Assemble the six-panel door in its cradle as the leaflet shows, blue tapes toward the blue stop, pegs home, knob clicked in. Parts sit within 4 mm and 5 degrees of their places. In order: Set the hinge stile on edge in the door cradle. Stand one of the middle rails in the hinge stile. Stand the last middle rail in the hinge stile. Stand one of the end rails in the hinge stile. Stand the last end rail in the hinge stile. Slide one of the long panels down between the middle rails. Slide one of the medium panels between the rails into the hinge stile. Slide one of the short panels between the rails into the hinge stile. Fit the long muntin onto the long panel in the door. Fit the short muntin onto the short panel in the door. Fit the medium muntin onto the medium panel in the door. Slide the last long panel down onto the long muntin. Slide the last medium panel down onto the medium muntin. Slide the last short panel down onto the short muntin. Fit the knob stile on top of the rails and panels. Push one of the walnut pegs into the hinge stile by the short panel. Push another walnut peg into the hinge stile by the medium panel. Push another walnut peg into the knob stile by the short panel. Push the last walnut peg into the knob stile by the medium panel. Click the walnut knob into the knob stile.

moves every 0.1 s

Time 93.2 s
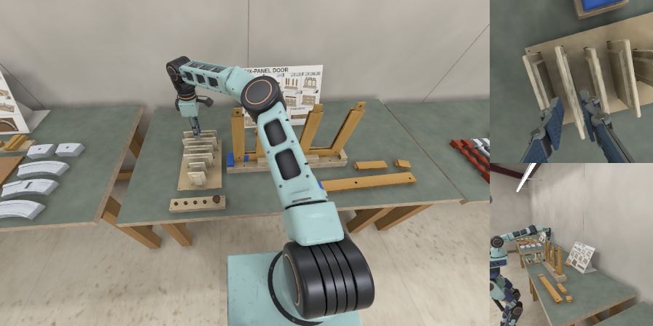C552 R443642408499600500508501400025e508564349

R500512500
R501516500
R500515500
R500512500
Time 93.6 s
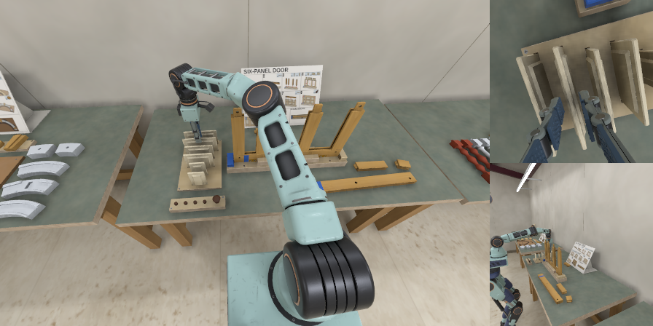C552 R443648408499600500508501400025e508568350

R500508500
R500503500
R500501500
hold
R500500500500500500474
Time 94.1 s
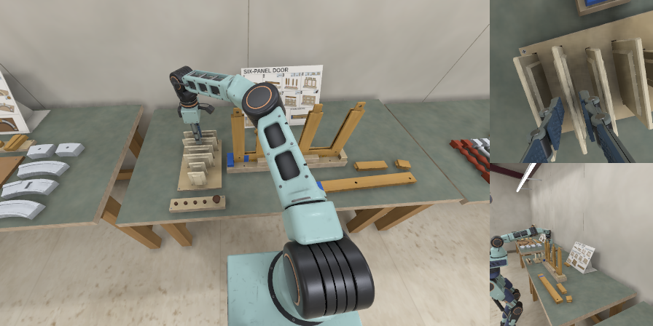C552 R443650408499600500508501400025e508569350

hold
hold
hold
hold
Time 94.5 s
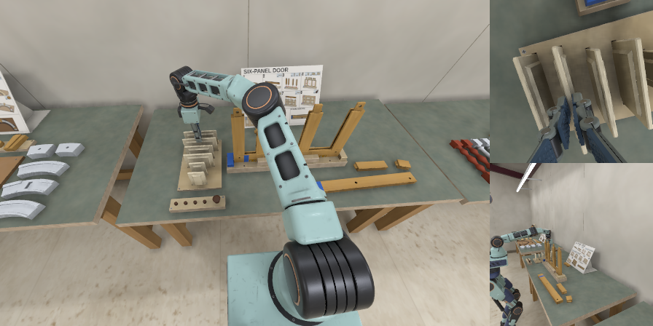C552 R443650408499600500508500400006e508569350

hold
hold
hold
R500493501
R500486501
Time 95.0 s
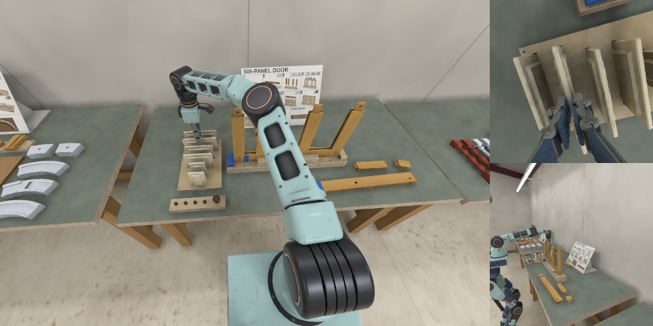C552 R443650408499600500508500400006e508568350

R500481500
R500480500
R501479500
R503477500
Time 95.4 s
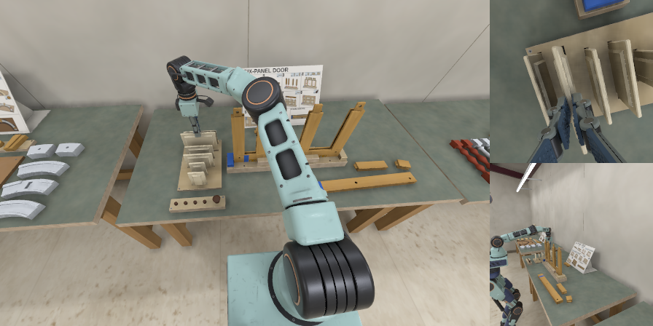C552 R443641408499600501508501400006e508564349

R514474500
R526470500
R536466500501501500500
R540464500
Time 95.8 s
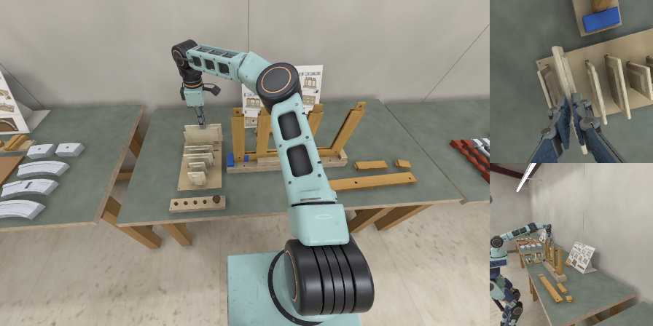C552 R453629408499600502508502400006e518555348

R542461500501500499500
R542462500502500498500
R541462499503501498500e532476487
R541461499503501498500
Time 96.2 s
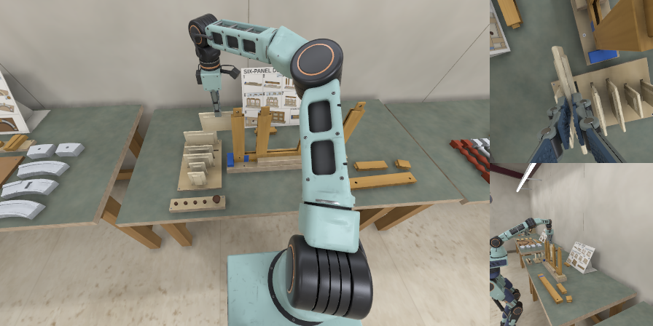C552 R471612408501600506507506400006e534543343

R540462499502501499500
R539462499502501499500
R541462498503501499500
R542461497503501499500
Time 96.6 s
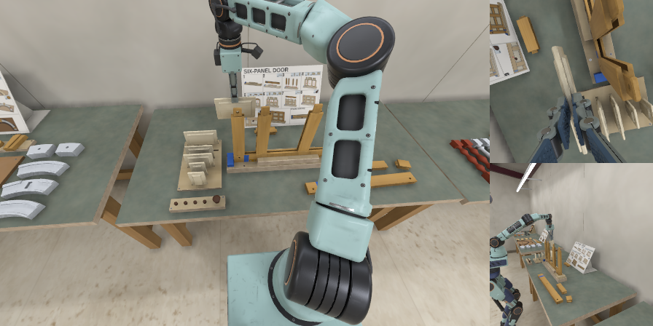C552 R489595408502599510506510401006e546532335

R541462495
R540463495500500499500
R542464494e518488482
R543465492e518490483
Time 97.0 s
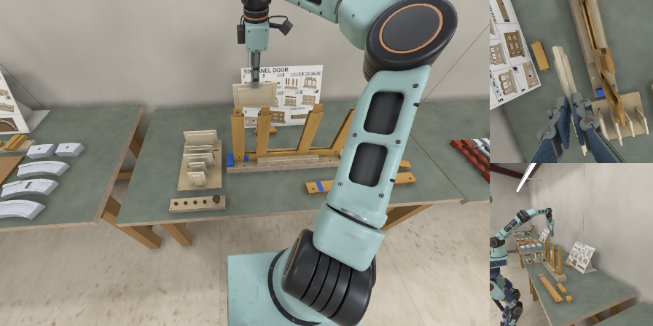C552 R507579405503599512505512401006e554525326

R544467489498500500500e517491483
R544469485496499500500
R544474481495499501500
R541480478494499501500
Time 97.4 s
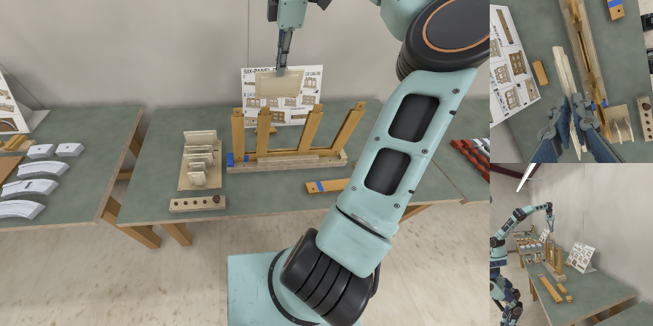C552 R526566399502600507507507400006e562522318

R534489480494499501500
R523498484495499501500
R511508492
R504513497
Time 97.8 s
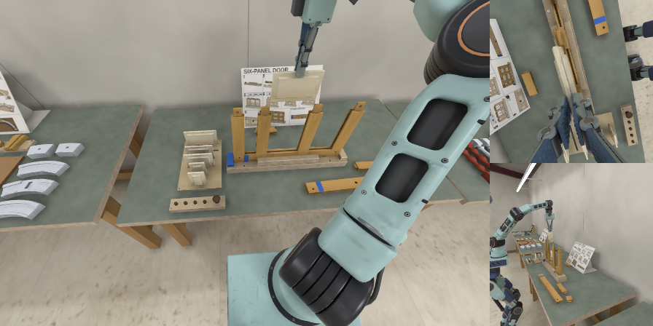C552 R537564392500600501508501400006e568521314

R500510500
hold
hold
hold
R500500500
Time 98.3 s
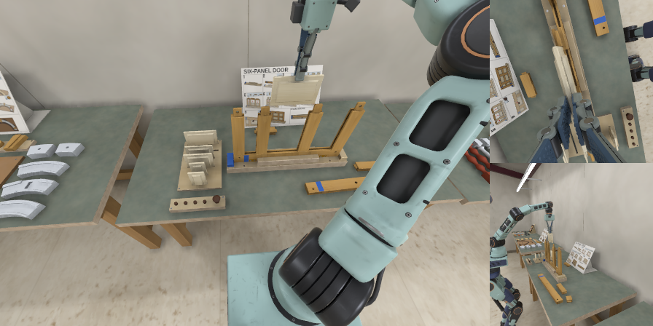C552 R537567392500600501508501400006e568521313

R501501501
R501503501
R500505500
R500505500
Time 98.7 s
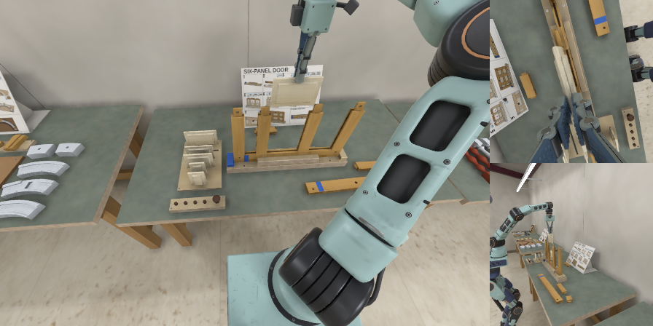C552 R537569392500600501508501400006e569521313

R500505500
R500506500e505504501
R500505500
R500505500
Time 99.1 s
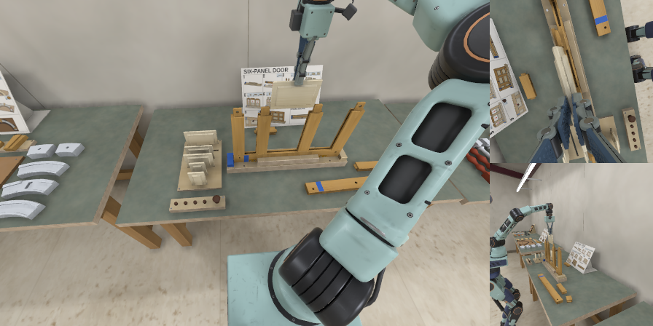C552 R537571392500600501508501400006e570523314

R499505500
R500505500
R500505500
R500505500
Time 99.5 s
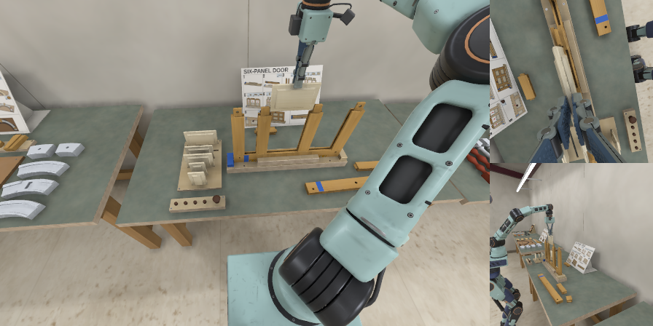C552 R537574392500600501508501400006e571523314

R500505500
R500506500
R500506500
R500505500
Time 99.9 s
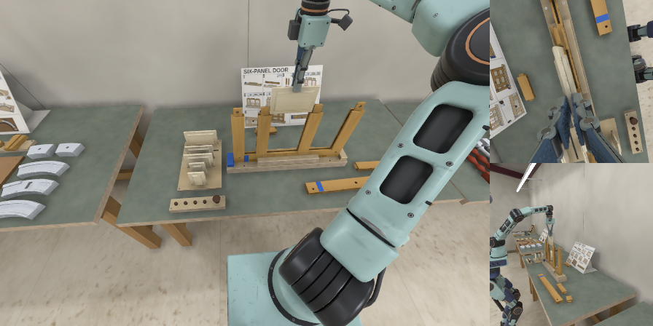C552 R537576392500600501508501400006e572524313

R500505500
R500504500
hold
hold
hold
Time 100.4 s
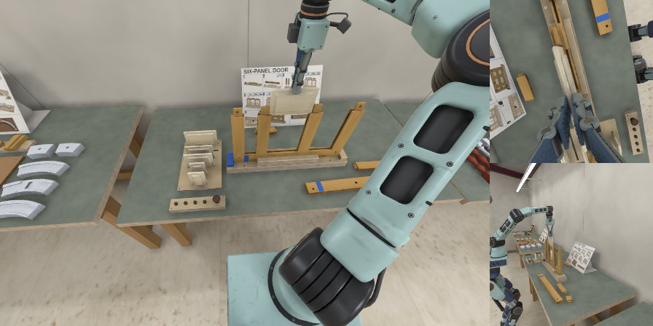C552 R537578393500600501508501400006e573524313

R500508500
R500518500
R501526500
R500530500
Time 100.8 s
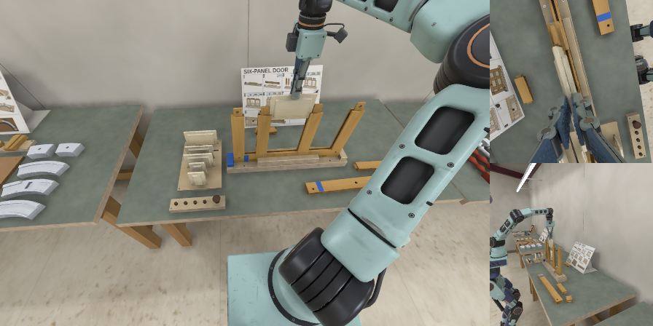C552 R537583393501600501508501400006e574525313

R500533500e511511503
R500533500
R500533500
R500532500
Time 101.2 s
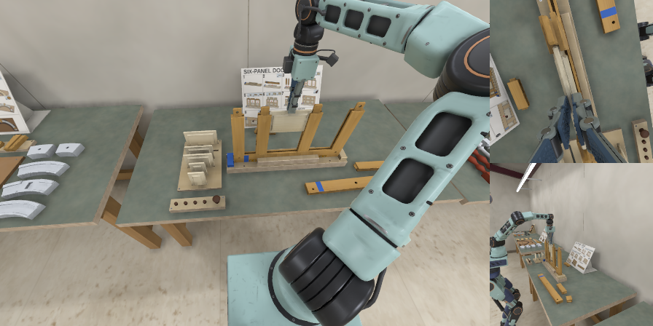C552 R537600393501600501508501400006e578530315

R500533500
R500532500
R500532500e507514506
R500533500
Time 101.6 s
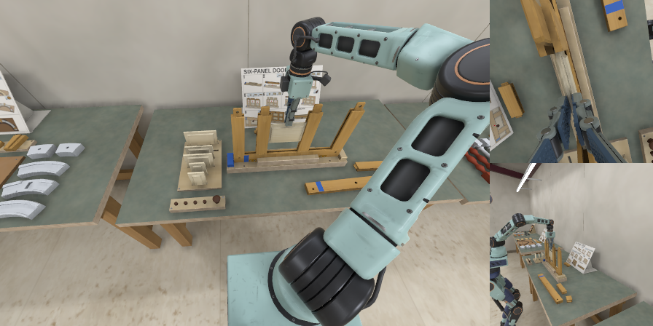C552 R537614393501600501508501400006e581534317

R500532500
R500530500
R500524500
R501518500
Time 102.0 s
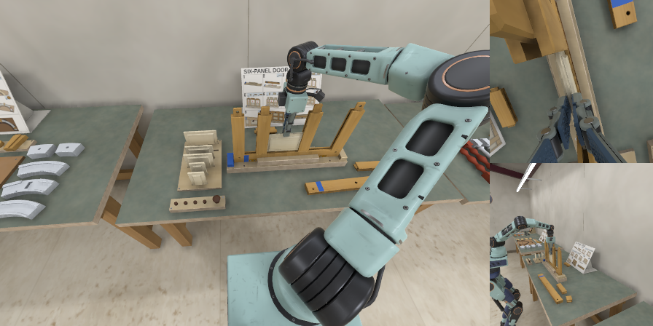C552 R538627393500600501508501400006e583539319

R500511500
R500507500500499500513
hold
R499505500
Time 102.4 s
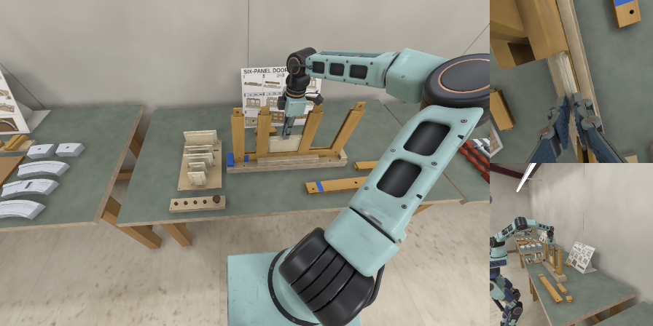C552 R538630393500600500508500400013e583540320

hold
R500499499
hold
hold
hold
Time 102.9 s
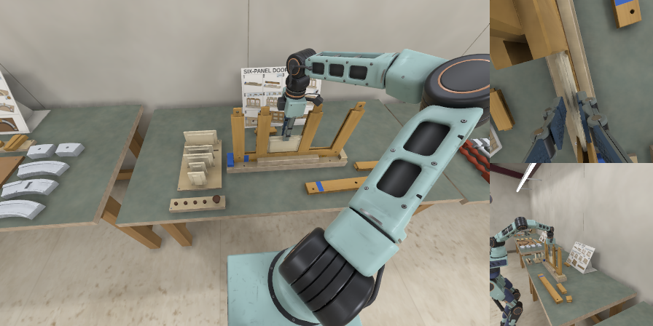C552 R538631393500600501508501400019e583540320

R500491500
R500482498e500495496
R501478490
R502479481
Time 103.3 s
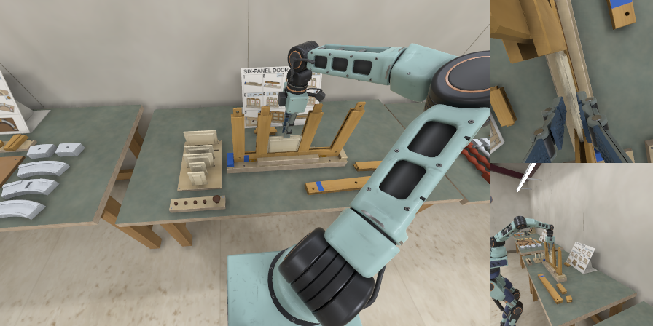C552 R538625391500600501508501400019e583538317

R502482473
R499487469
R489492471e503488483
R476496474499500500507
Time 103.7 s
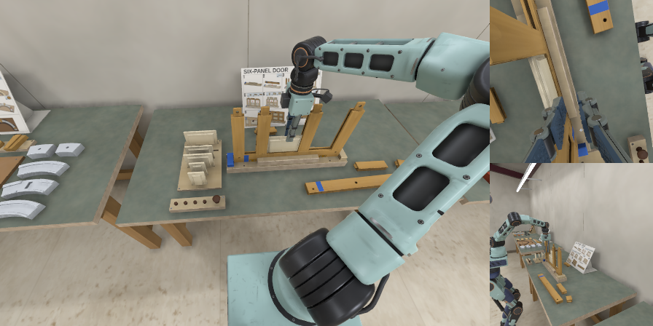C552 R536619379500600501508501400019e585531308

R463500478499500499500
R454502480499500498500
R450503482498499498500e475493519
R449505485499499498500e473497523
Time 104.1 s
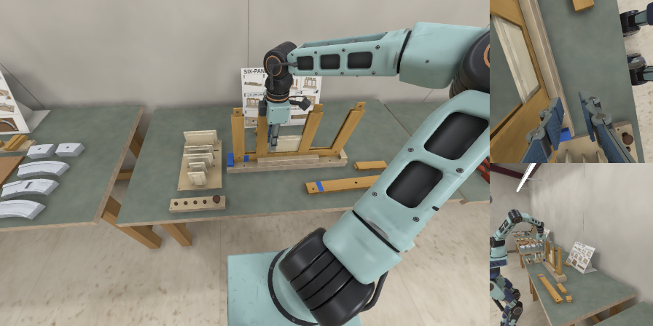C552 R518619369503600500509500400026e577526312

R449506490499499498500e469498525
R447507493499499498500e465501528
R446509497e464505529
R447511501e464509529
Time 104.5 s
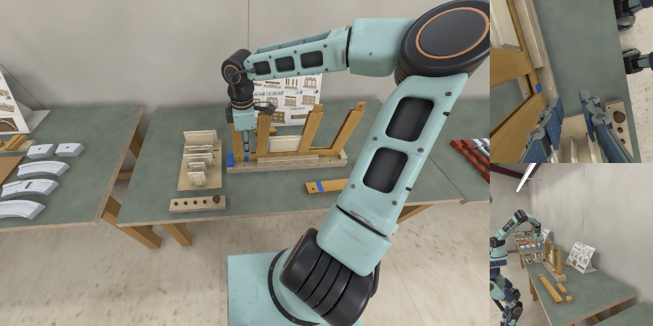C552 R495622366507600499510498401026e561526323

R448513506e464513528
R448515509501500502500e464516527
R450517513501501503500e465519525
R452518516501501503500e466521523
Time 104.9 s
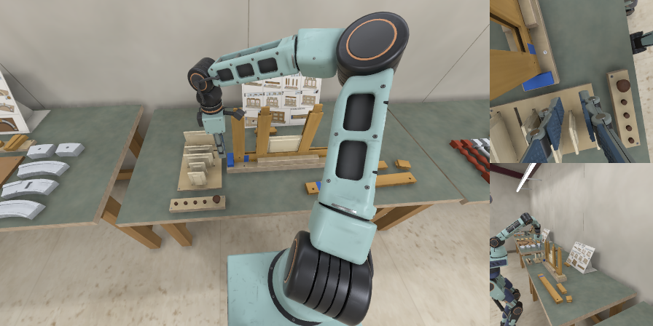C552 R472629370505600499509498400026e545533336

R454520520501501504500e466523521
R456521522502501504500e467524518
R460522524502501503500e468526516
R464521523e469527514
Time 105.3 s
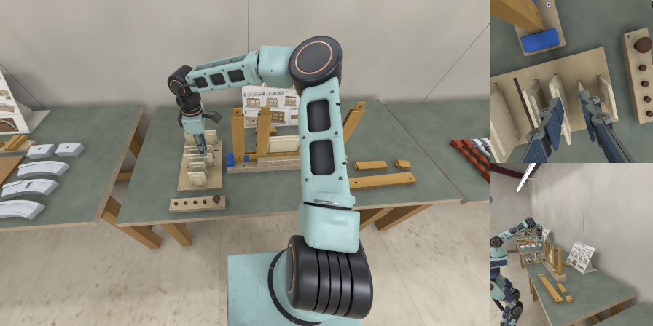C552 R453638379501600500508500400026e529544344

R475516519e476521509
R486510512
R494505507
hold
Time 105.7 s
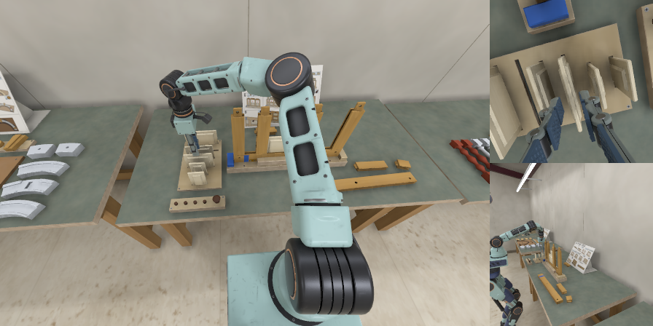C552 R445643384501600500508500400026e520551347

R501500501501500501500
hold
hold
R500505500
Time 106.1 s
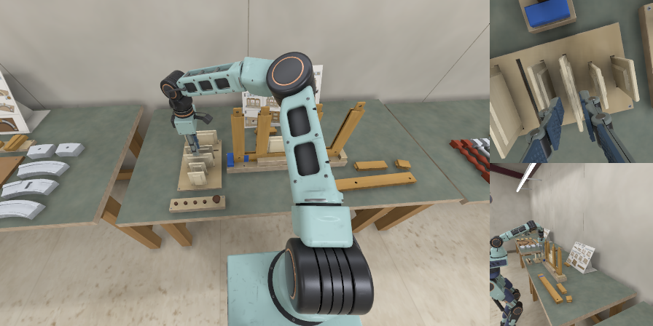C552 R445643384500600501508501400026e521551347

R500511500
R500516500
R500516500
R500512500
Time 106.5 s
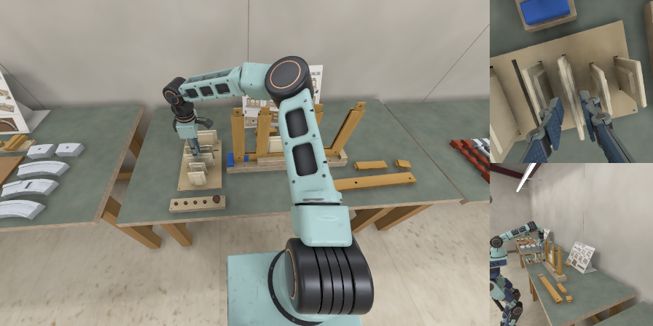C552 R445649384500600501508501400026e521553348

R500507500
hold
hold
R500500500500500500474
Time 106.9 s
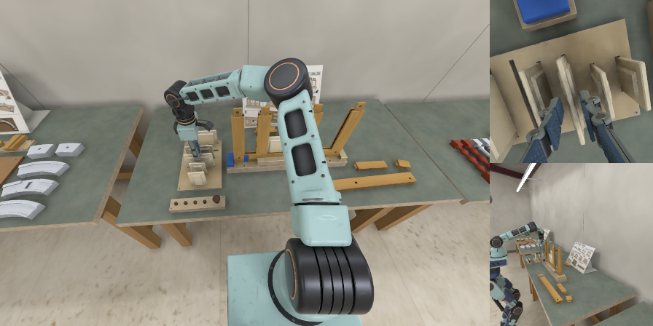C552 R445651384500600501508501400026e521554348

hold
hold
hold
hold
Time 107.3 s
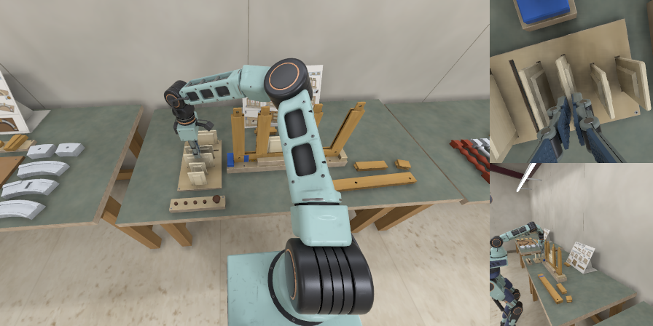C552 R445651384500600501508501400006e521554348

hold
hold
hold
R500493500
R500486500
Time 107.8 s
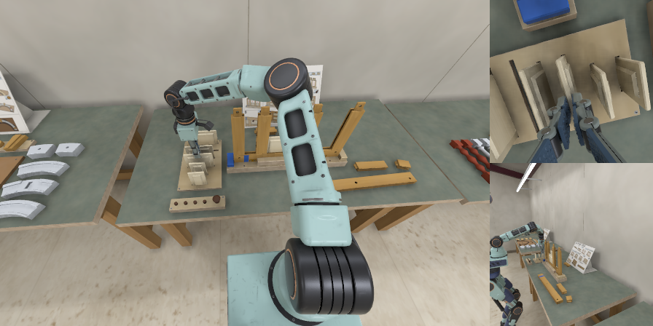C552 R445650384500600501508501400006e521554348

R500481500
R500479500
R500478500
R501477501
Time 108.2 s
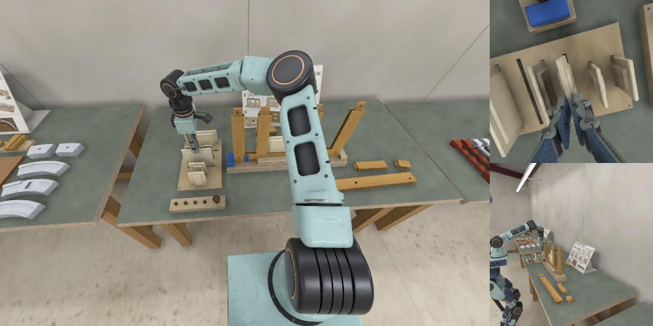C552 R445641384500600501508501400006e521549346

R504469503
R508459505e508486494
R512451506
R515449508
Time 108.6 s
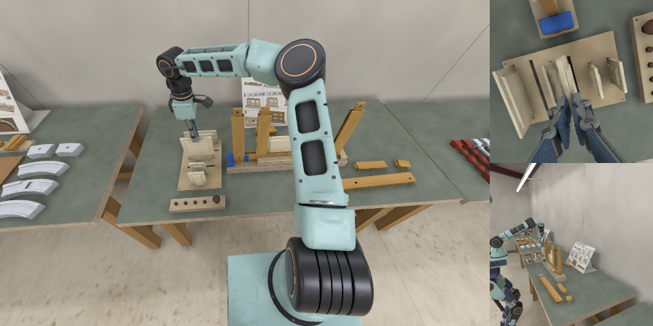C552 R448624386500600501508501400006e525543343

R519449510501498498500
R523451511503497496500
R526453512505495494500
R530455514506493493500
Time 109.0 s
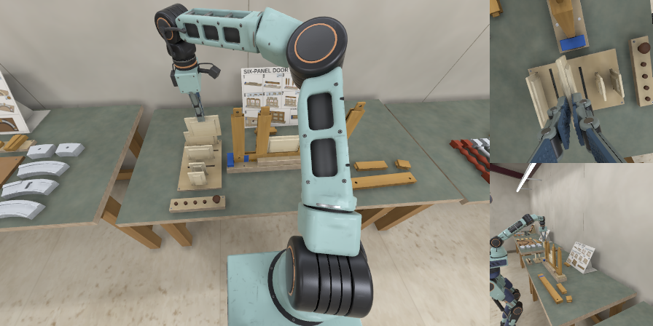C552 R458603391504600505513505401006e527533338

R535457516507493493500e509482487
R537461515507493493500e513485488
R541465516506493493500e514484486
R543468516506493493500e516485485
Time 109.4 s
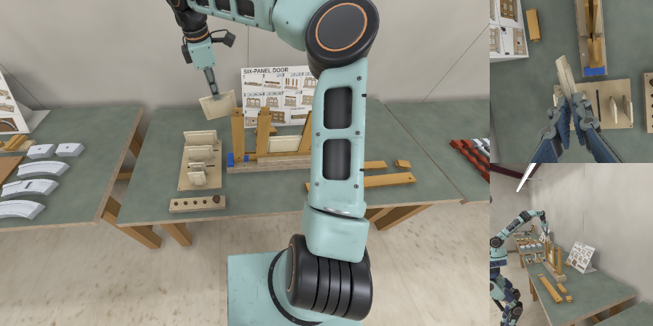C552 R471587396512598515523512403006e533526331

R546471516505494494500
R547475514504496495500
R549478513503497496500
R550480512503498497500
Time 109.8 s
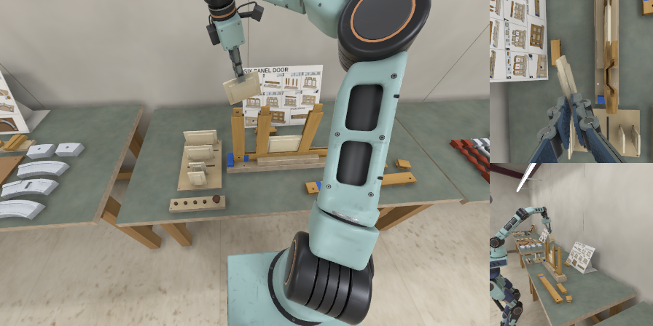C552 R495574404519595523532517407006e542520325

R553483511502499498500
R554485509e526497489
R554488507499501500500
R554490505498502501500
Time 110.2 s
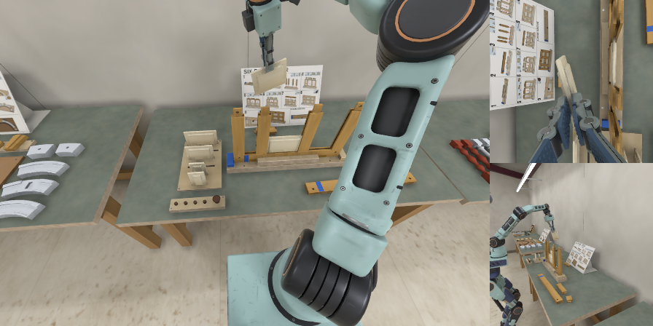C552 R518567408519595525533517407006e553519320

R555491503497503503500
R555492500496504504500
R555494497496505504500
R555496494495506505500e521509497
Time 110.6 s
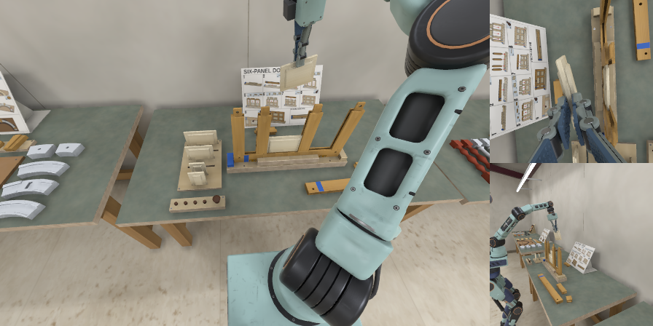C552 R542564408515597518527514405006e562520316

R554496490494507506500
R555497487493508506500
R553497483493508506500
R549498480493507506500
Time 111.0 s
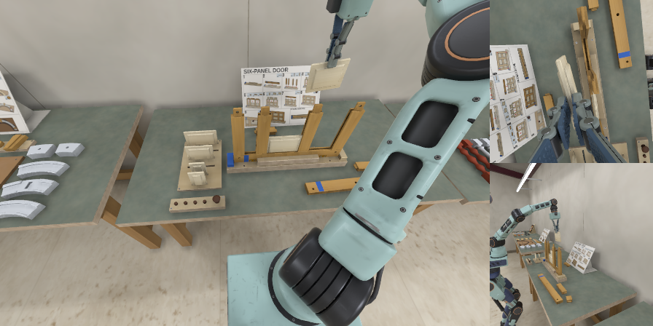C552 R565562403506599508515507401006e570524316

R542500480494506505500
R532504483496505504500
R518509490
R507513495499501500500
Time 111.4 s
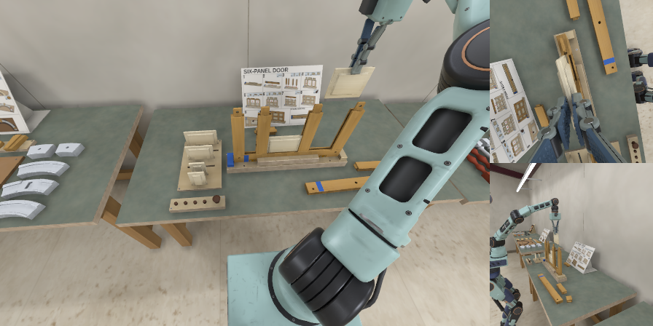C552 R580564396500600502508502400006e576526313

R501509499
hold
hold
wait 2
R500501501
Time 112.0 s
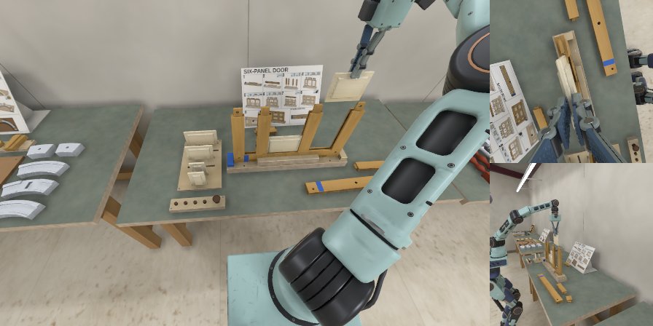C552 R580567396501600501508501400006e577527312

R500503501
R500505501
R500505500
R500505500
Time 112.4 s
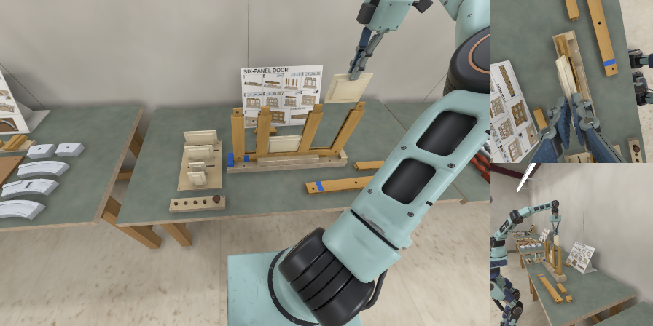C552 R580568396501600501508501400006e578527312

R500505500
R500505500
R500505500
R500505500
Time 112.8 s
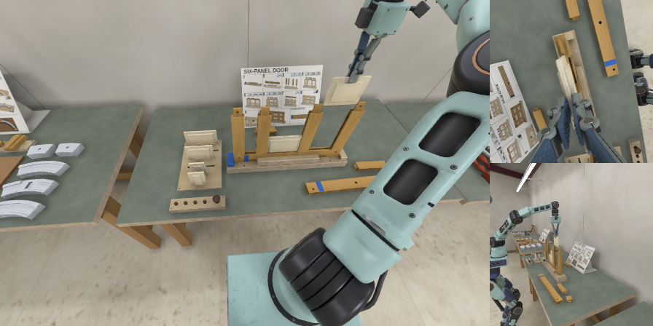C552 R580571396501600501508501400006e579527312

R500505500
R500505500
R500505500
R500505500
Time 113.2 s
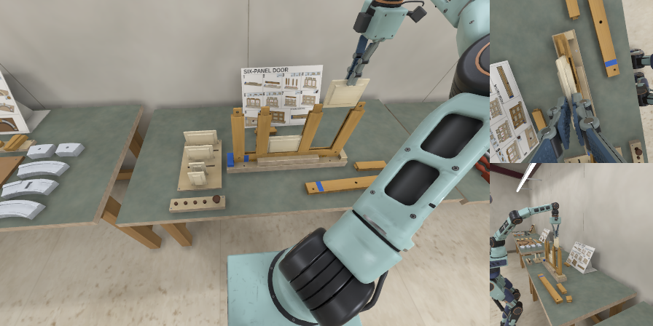C552 R580573396501600501508501400006e580528311

R500506499
R501505499e505504499
R500505500
R500505500
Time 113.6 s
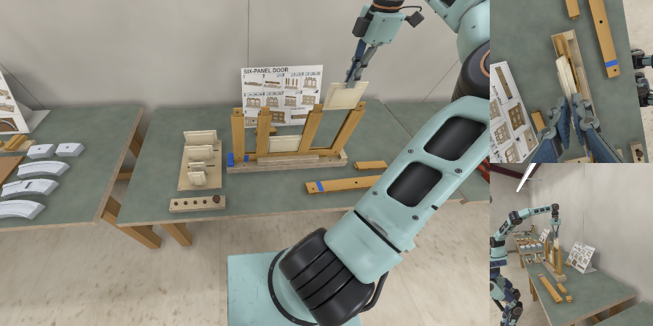C552 R580576396501600501508501400006e581529310

R500505500
R500505500
R500505500
hold
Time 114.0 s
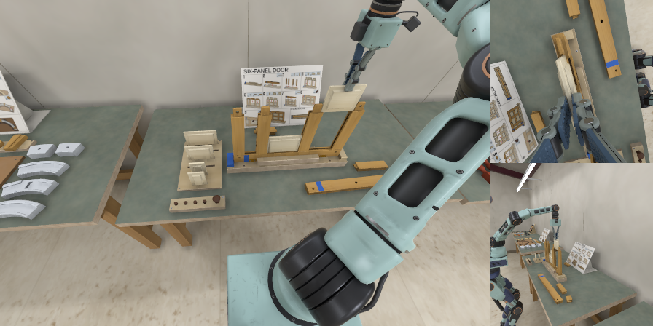C552 R580578396501600501508501400006e582529310

hold
hold
R500509500
R500518500
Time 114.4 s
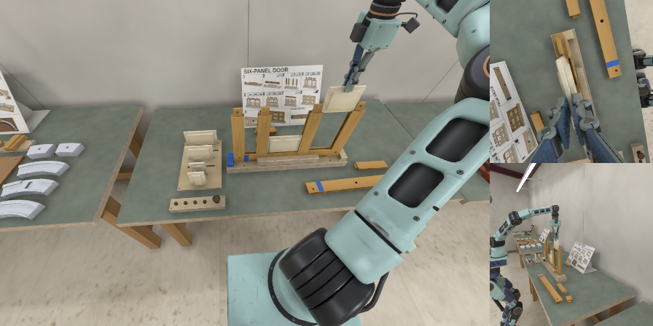C552 R580580396501600501508501400006e583529310

R501526500
R500531500
R500533500
R500533500
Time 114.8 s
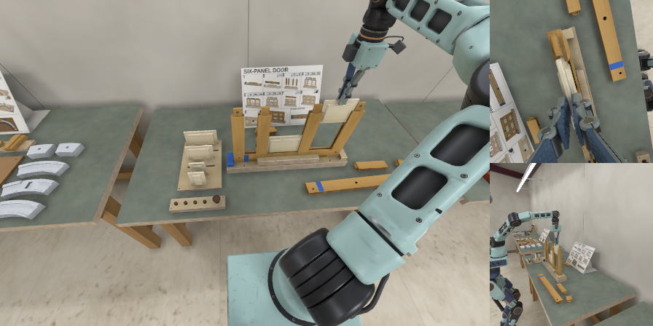C552 R580593396501600501508501400006e586532308

R500532500
R500532499e511512499
R500532499
R500533500
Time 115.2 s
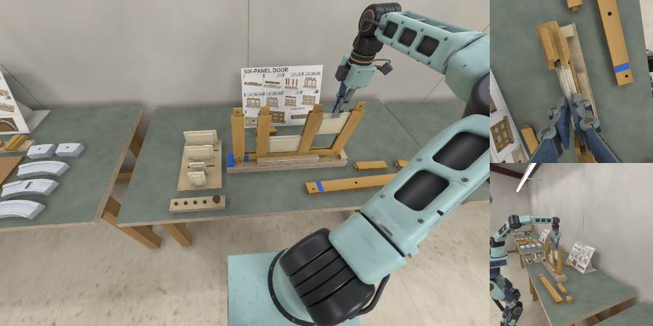C552 R580605396501600501508501400006e591537308

R500533500
R500533500
R500532500
R500530500
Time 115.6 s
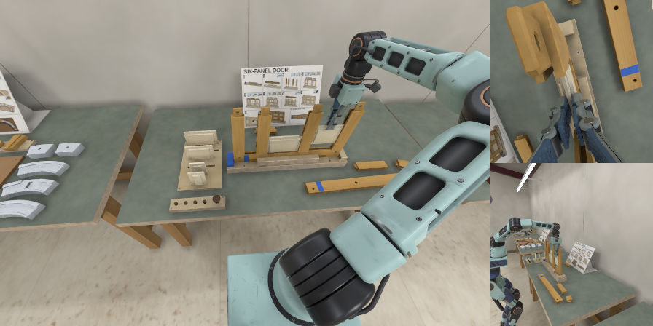C552 R581620396501600501508501400006e593542309

R500525500
R500519500
R500511500
R500507500500500500513
